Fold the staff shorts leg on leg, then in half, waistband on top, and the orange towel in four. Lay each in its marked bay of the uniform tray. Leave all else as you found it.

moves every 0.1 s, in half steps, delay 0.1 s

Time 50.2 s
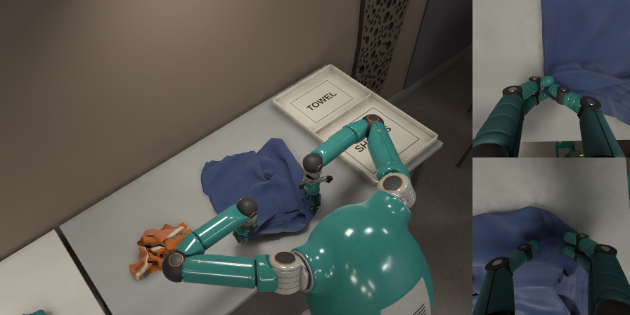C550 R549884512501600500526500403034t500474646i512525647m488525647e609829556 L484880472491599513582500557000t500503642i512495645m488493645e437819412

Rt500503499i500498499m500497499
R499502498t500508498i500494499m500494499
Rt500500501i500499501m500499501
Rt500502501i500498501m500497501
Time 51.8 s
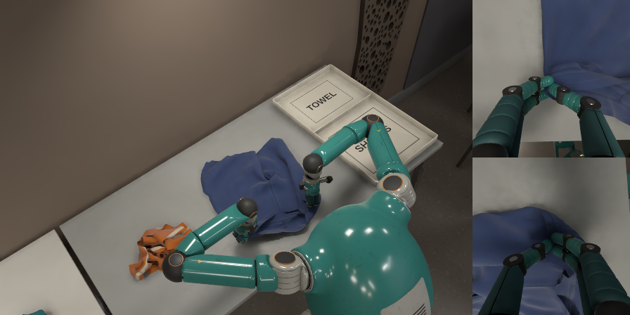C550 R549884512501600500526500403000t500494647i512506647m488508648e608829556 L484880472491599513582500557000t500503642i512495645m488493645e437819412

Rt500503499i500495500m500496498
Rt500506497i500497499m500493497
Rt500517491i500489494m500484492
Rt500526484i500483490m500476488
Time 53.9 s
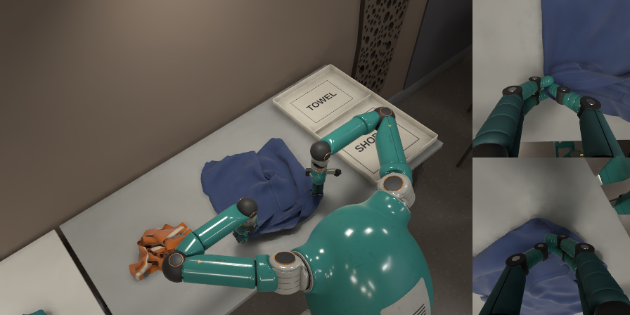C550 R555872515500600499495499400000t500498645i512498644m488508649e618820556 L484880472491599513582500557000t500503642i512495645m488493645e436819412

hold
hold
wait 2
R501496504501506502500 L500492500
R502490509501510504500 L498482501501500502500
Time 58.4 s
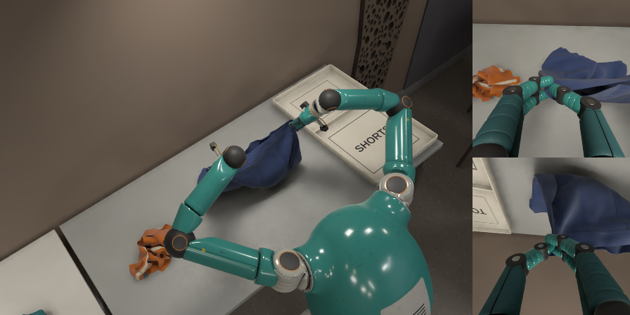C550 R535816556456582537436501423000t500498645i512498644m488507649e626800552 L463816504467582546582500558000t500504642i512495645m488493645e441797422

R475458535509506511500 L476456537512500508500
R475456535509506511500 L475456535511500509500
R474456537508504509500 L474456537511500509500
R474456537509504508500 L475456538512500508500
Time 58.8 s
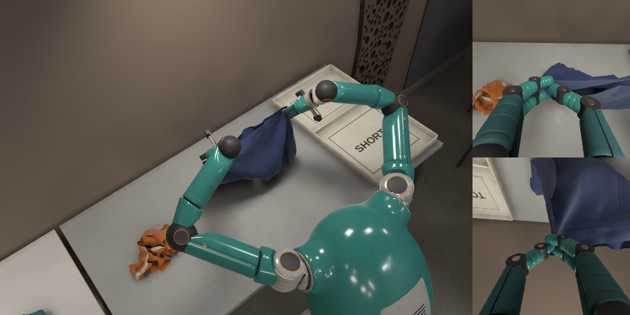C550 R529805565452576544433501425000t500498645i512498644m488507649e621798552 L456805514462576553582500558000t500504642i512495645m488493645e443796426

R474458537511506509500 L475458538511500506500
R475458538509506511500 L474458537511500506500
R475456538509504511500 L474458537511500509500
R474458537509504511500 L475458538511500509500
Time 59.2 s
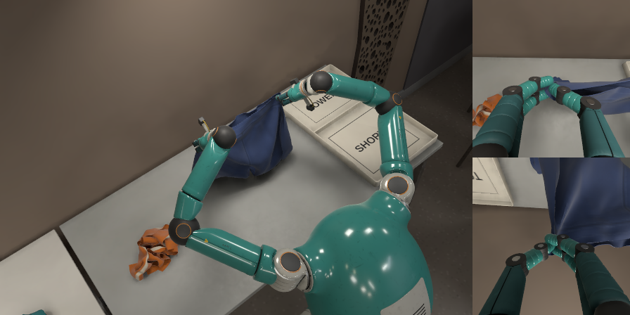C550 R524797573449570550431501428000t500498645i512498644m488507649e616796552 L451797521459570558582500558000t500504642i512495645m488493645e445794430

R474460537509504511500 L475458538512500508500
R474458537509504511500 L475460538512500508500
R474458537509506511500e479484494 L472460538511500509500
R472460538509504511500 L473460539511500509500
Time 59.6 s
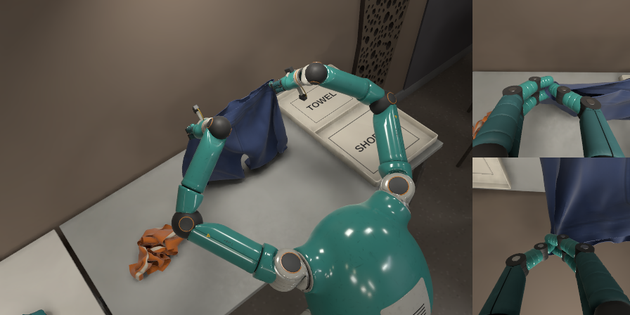C550 R518788581446563556428500430000t500498645i512498644m488507649e611793551 L445788529455563563582500558000t500504642i512495645m488493645e447792435

R473460539511504509500 L472460538512500508500
R473462539509504508500 L473462539511500506500
R471460539511504509500 L471462539511500506500
R471462539511502509500 L472462541509500508500
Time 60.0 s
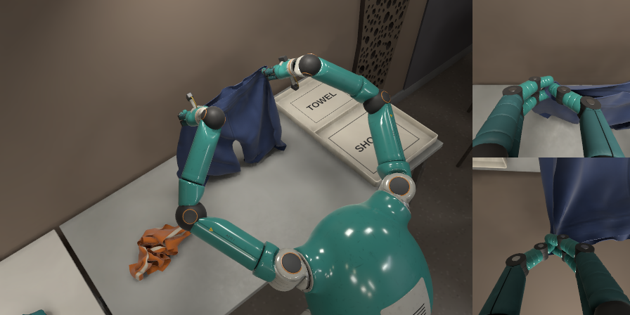C550 R512779590444556561426500432000t500498645i512498644m488507649e604791550 L439779538452556568582500558000t500504642i512495645m488493645e450790440

R471462539508502509500 L472464541511500509500
R473462539508504509500 L473464539511500509500
R475468535509504508500 L475468535509500508500
R480472528508502506500 L480472528508500506500
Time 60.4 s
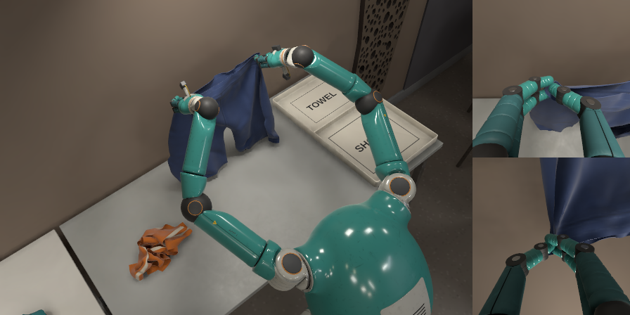C550 R506772598442549565425500434000t500498645i512498644m488507649e597789547 L433772547450549571582501557000t500504642i512495645m488493645e454788446

R484480522507502505500 L484480522507500505500
R489486515504502505500 L489484515505500503500
R494492508 L494492508
R500496503501500502500
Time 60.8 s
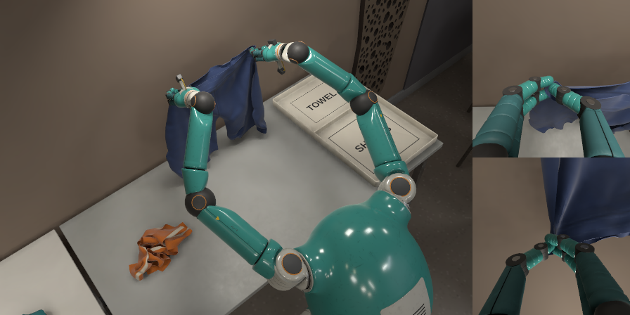C550 R503769602442546567425500434000t500498645i512498644m488507648e594788546 L430768551449545573582500557000t500504642i512495645m488493645e456787448

hold
hold
hold
hold
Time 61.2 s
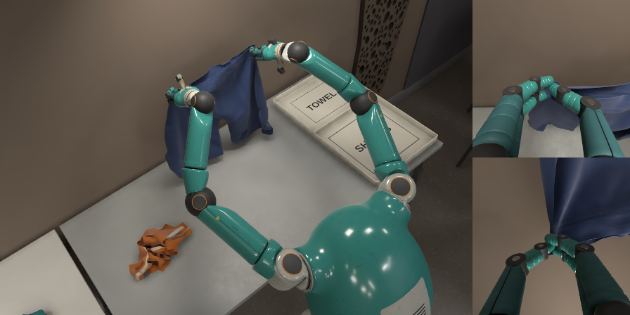C550 R503768602441545567425500434000t500498645i512498644m488507648e594788546 L431768551449545573582500557000t500504642i512495645m488493645e456787448

hold
hold
hold
hold
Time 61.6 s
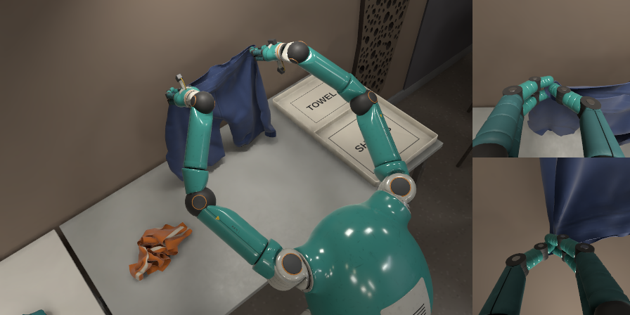C550 R503768602441545567425500434000t500498645i512498644m488507648e594788546 L431768551449545573582500557000t500504642i512495645m488493645e456787448

hold
hold
hold
hold
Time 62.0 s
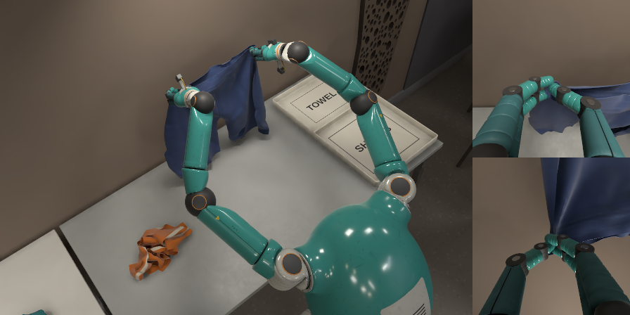C550 R503768602441545567425500434000t500498645i512498644m488507648e594788546 L430768551449545573582500557000t500504642i512495645m488493645e456787448

hold
hold
hold
hold
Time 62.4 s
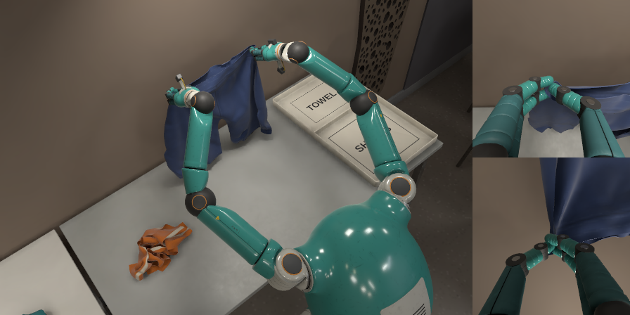C550 R503768602441545567425500434000t500498645i512498644m488507648e594788546 L430768551449545573582500557000t500504642i512495645m488493645e456787448

hold
hold
hold
hold
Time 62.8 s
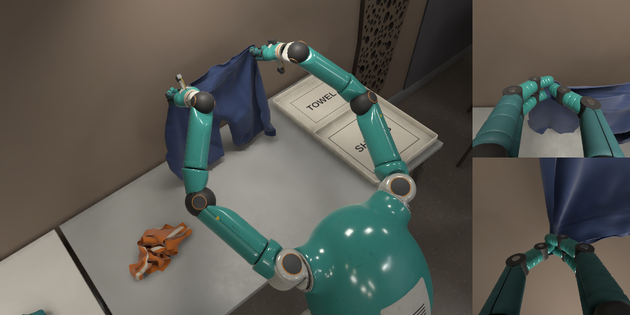C550 R503768602441545567425500434000t500498645i512498644m488507648e594788546 L431768551449545573582500557000t500504642i512495645m488493645e456787448

hold
hold
hold
hold
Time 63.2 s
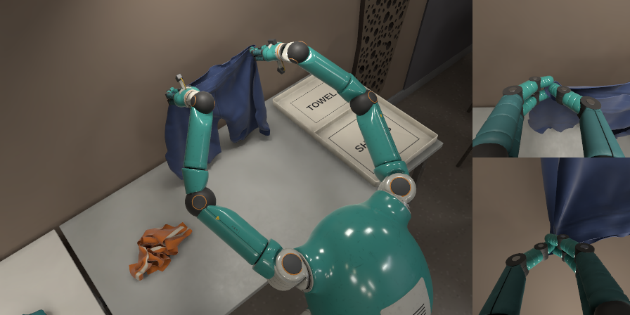C550 R503768602441545567425500434000t500498645i512498644m488507648e594788546 L431768551449545573582500557000t500504642i512495645m488493645e456787448

hold
hold
hold
hold
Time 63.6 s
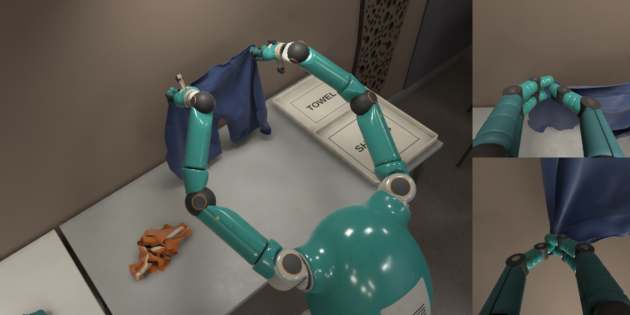C550 R503768602441545567425500434000t500498645i512498644m488507648e594788546 L431768551449545573582500557000t500504642i512495645m488493645e456787448

hold
hold
hold
hold
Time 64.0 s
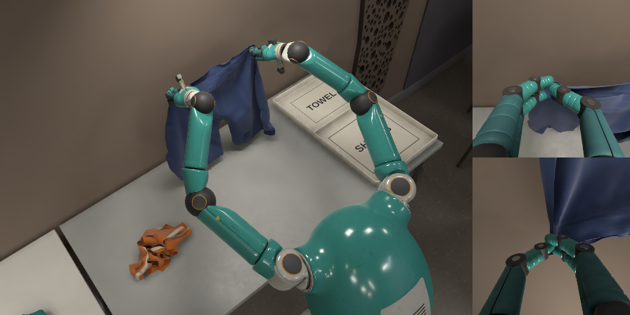C550 R503768602441545567425500434000t500498645i512498644m488507648e594788546 L431768551449545573582500557000t500504642i512495645m488493645e456787448

hold
hold
hold
hold
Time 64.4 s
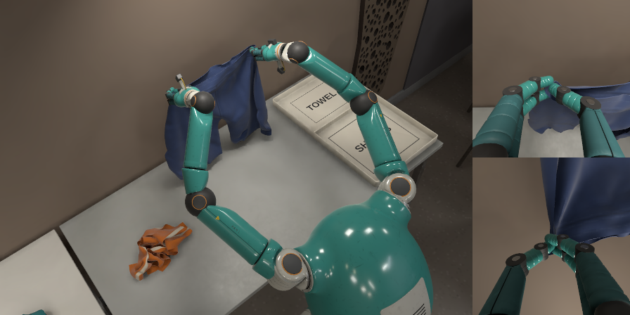C550 R503768602441545567425500434000t500498645i512498644m488507648e594788546 L431768551449545573582500557000t500504642i512495645m488493645e456787448

hold
hold
hold
hold
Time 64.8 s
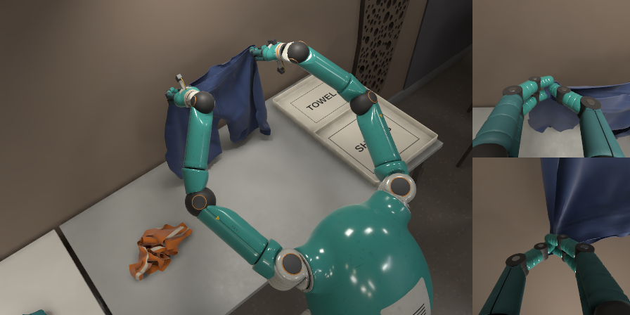C550 R503768602441545567425500434000t500498645i512498644m488507649e594788546 L431768551449545573582500557000t500504642i512495645m488493645e456787448

hold
hold
hold
hold
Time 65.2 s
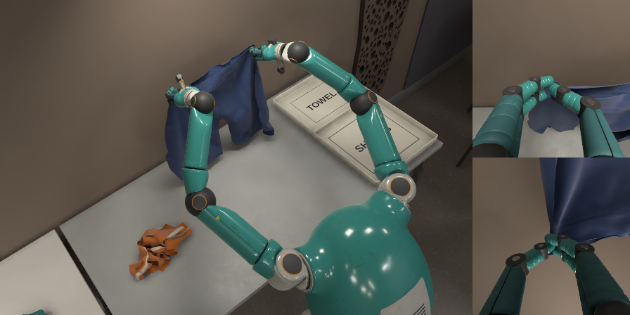C550 R503768602441545567425500434000t500498645i512498644m488507648e594788546 L431768551449545573582500557000t500504642i512495645m488493645e456787448

hold
hold
hold
hold
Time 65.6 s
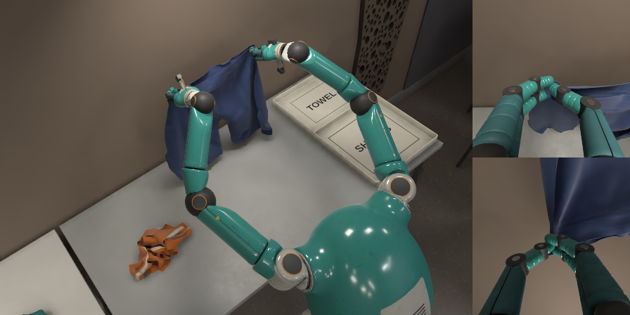C550 R503768602441545567425500434000t500498645i512498644m488507648e594788546 L431768551449545573582500557000t500504642i512495645m488493645e456787448

hold
hold
hold
hold
hold
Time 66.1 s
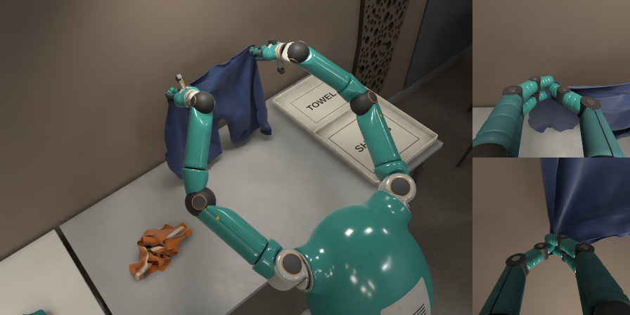C550 R503768602441545567425500434000t500498645i512498644m488507648e594788546 L431768551449545573582500557000t500504642i512495645m488493645e456787448

hold
hold
hold
hold
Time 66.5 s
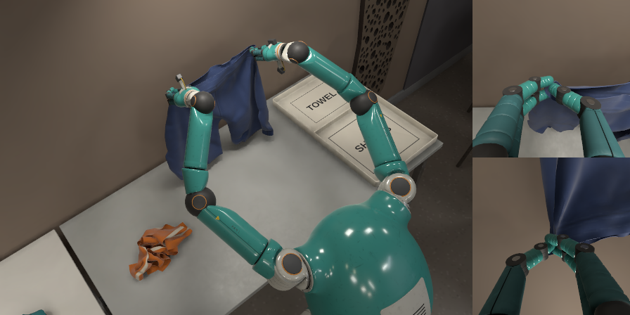C550 R503768602441545567425500434000t500498645i512498644m488507648e594788546 L431768551449545573582500557000t500504642i512495645m488493645e456787448

R497510508500498500500 L494512505
R495526515500496500500 L488526511
R493542517500494500500 L484544512500498500500
R496552514497494500500 L488552508499498498500
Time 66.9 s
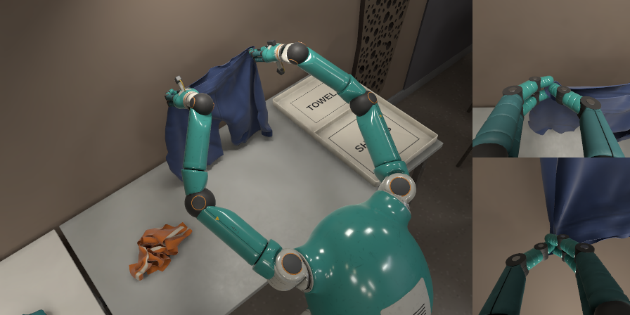C550 R502774605440545566427500432000t500498645i512498644m488507649e595791548 L428774552448545573582500558000t500504642i512495645m488493645e455790448

R504556499496496498500e529524515 L499556496496500495500
R512554484496498495500e533518513 L511554482495500494500
R520548474495500494500e532518512 L519548470493500495500
R523548469492500494500 L522546467493500495500
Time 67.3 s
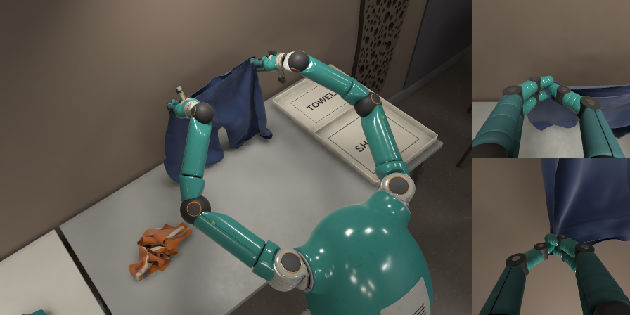C550 R504785602440549563428500431000t500498645i512498644m488507649e601796551 L430785549450549571581500558000t500504642i512495645m488493645e450795444

R523546466492500494500 L522546467493500495500
R523548469492500494500 L522546467492500494500
R523546469491500492500 L523546469491500492500
R522544467492500491500 L523546469489500494500e489506478
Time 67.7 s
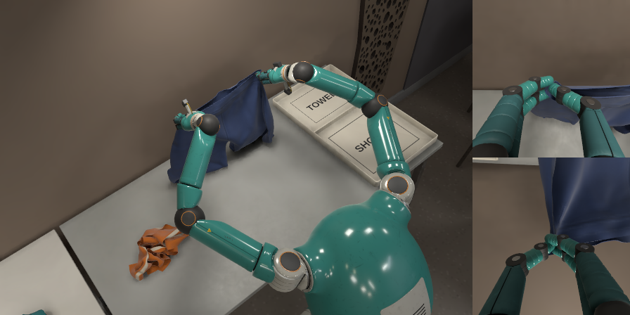C550 R509796595442555560428500431000t500498645i512498644m488507649e607800553 L435796543452555568581499558000t500503642i512495645m488493645e446799439

R523544469492500491500 L523544466489500494500e489504475
R525546468489500491500 L523544466489502491500
R525544468489500491500 L523544466489500491500
R523542466489500491500 L523542466489500494500
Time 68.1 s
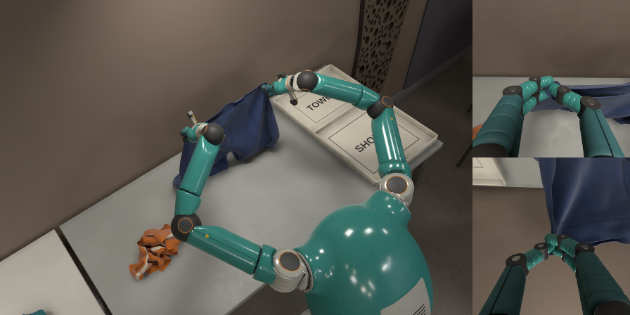C550 R514806588446563556428500431000t500498645i512498644m488507649e612803554 L440806535455563564581499558000t500503642i512495645m488493645e444800434

R523542466491500492500 L525544465488500492500
R525544465492500491500 L525542465489500491500
R525544465491500489500 L525542465489500494500
R525542465489500491500e520498498 L525542465489500494500
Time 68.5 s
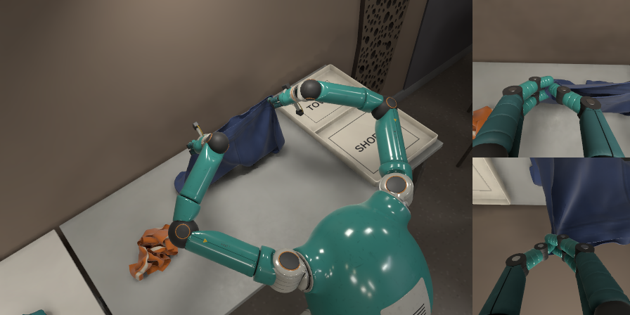C550 R520815580451570552428500431000t500498645i512498644m488507649e617805554 L446815528458570558581500558000t500503642i512495645m488493645e442802430

R525542465489500491500e520498498 L525542465489500491500
R525540465491500492500e516504500 L525542465489500491500
R525542465489500491500 L525542465488500492500
R525542465489500491500 L525542465489500494500
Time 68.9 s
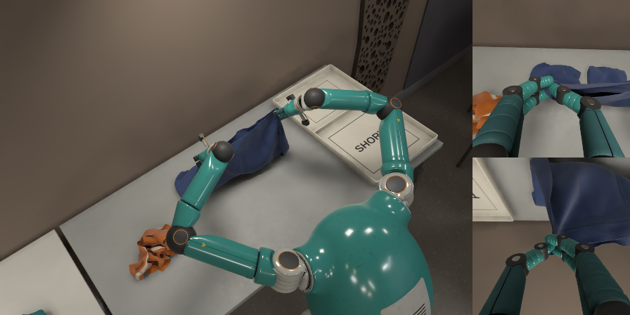C550 R525825572455576547428500431000t500498645i512498644m488508649e621805554 L451825520463576553581500558000t500503642i512495645m488493645e441804426

R525542465492500491500 L525540465489500494500
R525542465492500491500 L525542465489500491500
R525542465489500491500 L525542465489500491500
R525542465489500491500 L525542465488500492500
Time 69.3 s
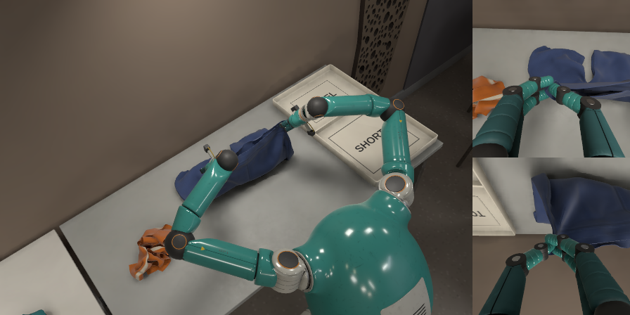C550 R531834564460582541428500431000t500498645i512498644m488508649e624808554 L457834512467582547581500558000t500503642i512495645m488493645e439806423

R526542466491500489500 L525542465488500492500
R523542466488500489500 L525542465486500491500
R523542466488500489500 L524542463486500491500
R525544465488500489500 L523542466488500492500
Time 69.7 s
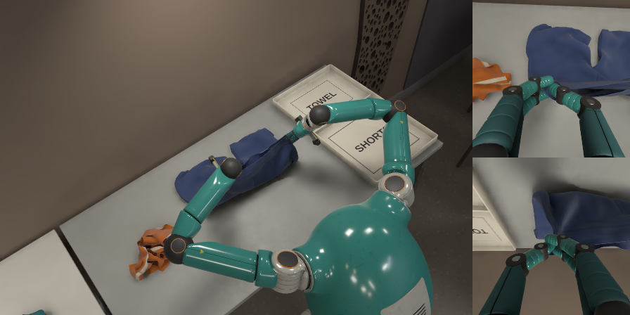C550 R536844557467588535428500431000t500498645i512498644m488508649e626810554 L462844504472588539581500558000t500503642i512495645m488493645e439808420

R525544465489500488500 L523542466489500491500
R523542466489500488500 L525542465488500489500
R523542466489500491500 L525542465486500491500
R525542465489500491500 L525542465486500491500
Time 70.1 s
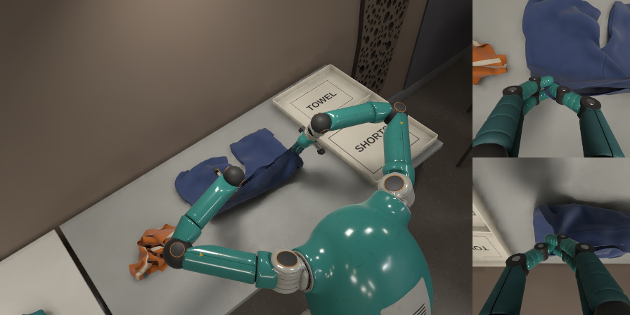C550 R541853549474592528428500431000t500498645i512498644m488508649e627813554 L468853497478593531581500558000t500503642i512495645m488493645e438811418

R525542465488500489500 L525542465488500492500e498506491
R525540465488500489500e504506499 L525542465488500492500e498504494
R526542463488500489500 L526540463486500491500
R525540465489500491500 L526540463486500491500
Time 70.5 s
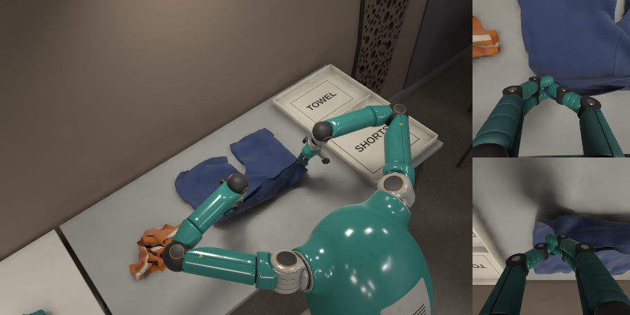C550 R547862541481596520428500431000t500498645i512498644m488508649e628815554 L473862489484596522581500558000t500503642i512495645m488493645e437813417

R526540463489500491500 L526540463488500492500
R526538463489500488500 L526538463489502491500
R526538463489500488500 L527540461488500489500
R525540462488500489500 L525538462486500491500
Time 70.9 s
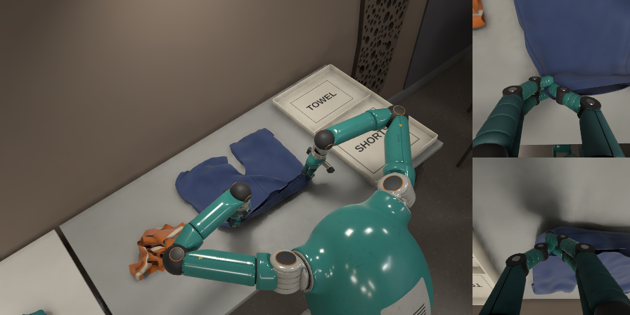C550 R553871533489599512428500431000t500498645i512498644m488508649e628818555 L479871480491599514581500558000t500503642i512495645m488493645e437816415

R527538461488500489500 L526538463486500491500
R527536461488500489500m500473485 L529538461486500491500t500481489
R528536459488500489500 L530534458486500491500
R528532459488500489500 L528530459486500491500
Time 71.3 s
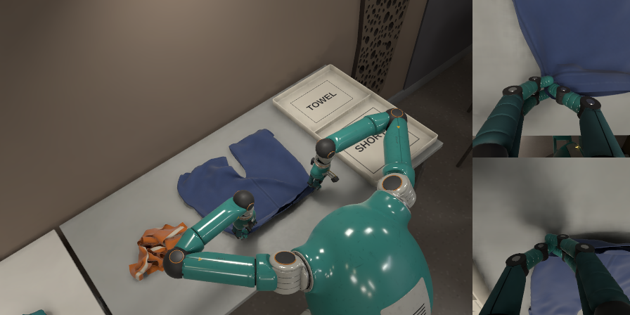C550 R559879524497600503427500431000t500498645i512498644m488508649e628822555 L486880472497600504581500558000t500503642i512495645m488493645e437820414

R526526463491500489500 L525526465489500491500
R523522469492500491500 L522522467491500492500i500517491
R519516476 L517516474493500495500
R512510484495500497500 L513510481495500497500e500498500
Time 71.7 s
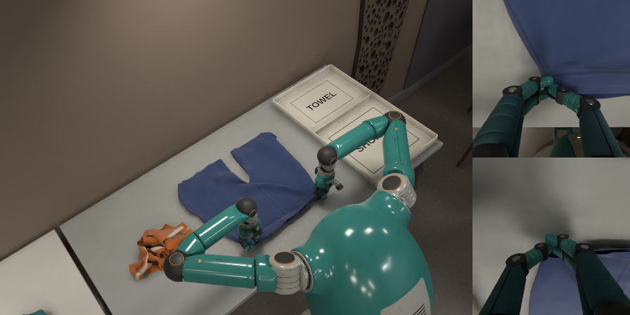C550 R564884517502600498428500431000t500498645i512498644m488508649e628825555 L490884465502600497581500558000t500503642i512495645m488493645e437823414

R506504492e500496500 L508504491
R502502496
hold
hold
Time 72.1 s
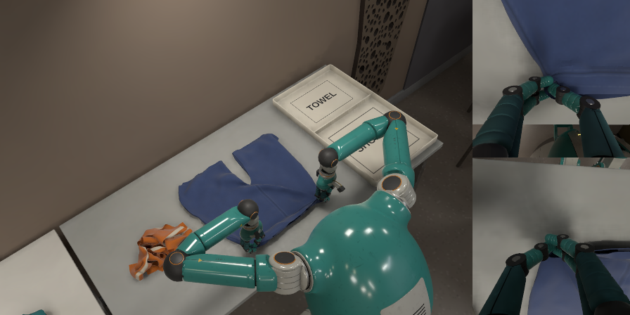C550 R565885516503600496428499431000t500498645i512498644m488508649e628825555 L491885464503600496581500558000t500503642i512495645m488493645e437822414

hold
Li500516491m500516492
L499502498t500488493i500511494m500511495
L500502497t500502500i500499499m500500499
L500500497t500510503i500493501m500495501
L500500497499502498500t500518504i500485502m500487502
Lt500519503i500484502m500486502
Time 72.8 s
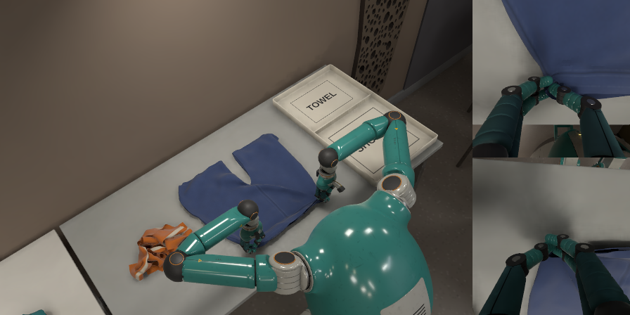C550 R565885516503600496428499431000t500498645i512498644m488508649e628825555 L491885463503600496581500558000t500508644i512492645m488490645e436822413

Lt500512501i500485501m500487501
Lt500503500i500494500m500495500
Li500501500m500501500
Lt500498500
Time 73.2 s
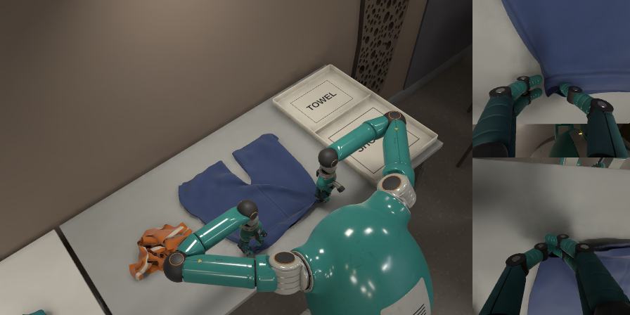C550 R565885516503600496428499431000t500498645i512498644m488508649e628825555 L491885463504600495582500557028t500522646i512477646m488478647e436822413

L502498499i500503500m500503500
L505496490497500497500
L510494484492500494500m500501500
L511494479488500492500m500499500
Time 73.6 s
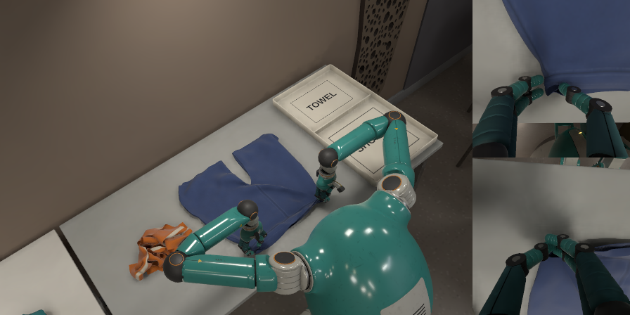C550 R565885516503600496428499431000t500498645i512498644m488508649e628825555 L492885462505600494582499558023t500521646i512480647m488481647e436822413

L510490481488500492500t500501500i500499500
L504484486489500494500
L499478490t500502500i500498500m500498500
L498474494
